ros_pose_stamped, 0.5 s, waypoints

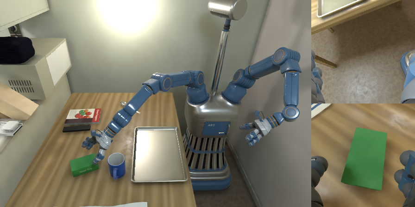R 566 -753 92, 42 -67 -62, -85 -53 0, 91, tips 0 -58 116, 15 56 117, -15 56 117. L 494 19 139, -2 -81 -58, -96 18 -22, 115, tips 0 72 116, 15 -71 117, -15 -71 117. Camera 1251 -489 833, -83 4 -56, 4 100 2
right_pose: {position: {x: 0.5658, y: -0.7532, z: 0.0922}, orientation: {x: 0.787, y: -0.435, z: 0.382, w: 0.213}}
right_gripper: {position: 0.0909}
right_thumb: {thumb_x: 0.0000, thumb_y: -0.0576, thumb_z: 0.1160}
right_index: {index_x: 0.0153, index_y: 0.0558, index_z: 0.1173}
right_middle: {middle_x: -0.0153, middle_y: 0.0558, middle_z: 0.1173}
left_pose: {position: {x: 0.4938, y: 0.0192, z: 0.1387}, orientation: {x: 0.528, y: -0.715, z: 0.361, w: 0.281}}
left_gripper: {position: 0.1146}
left_thumb: {thumb_x: 0.0000, thumb_y: 0.0720, thumb_z: 0.1156}
left_index: {index_x: 0.0152, index_y: -0.0707, index_z: 0.1173}
left_middle: {middle_x: -0.0152, middle_y: -0.0707, middle_z: 0.1173}

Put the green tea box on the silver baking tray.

right_pose: {position: {x: 0.5686, y: -0.7626, z: 0.0434}, orientation: {x: 0.786, y: -0.436, z: 0.382, w: 0.213}}
right_gripper: {position: 0.0828}
right_thumb: {thumb_x: 0.0000, thumb_y: -0.0516, thumb_z: 0.1160}
right_index: {index_x: 0.0153, index_y: 0.0488, index_z: 0.1173}
right_middle: {middle_x: -0.0153, middle_y: 0.0488, middle_z: 0.1173}
left_pose: {position: {x: 0.4938, y: 0.0190, z: 0.1386}, orientation: {x: 0.528, y: -0.716, z: 0.362, w: 0.281}}
